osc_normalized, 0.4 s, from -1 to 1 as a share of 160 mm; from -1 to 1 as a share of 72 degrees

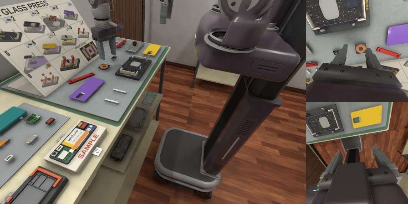R 314 -157 1057, 0 0 -100, 0 -100 0, 94. L 527 51 922, -2 0 -100, 35 94 0, 56. Base. Camera 141 636 1253, 18 -71 -68, -95 -30 6

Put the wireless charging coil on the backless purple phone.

[0.000, 0.000, 0.000, 0.000, 0.000, 0.000, -1.00, 0.178, 0.073, -0.084, -0.001, -0.001, 0.244, -0.18, 0.000, 0.000, 0.000]
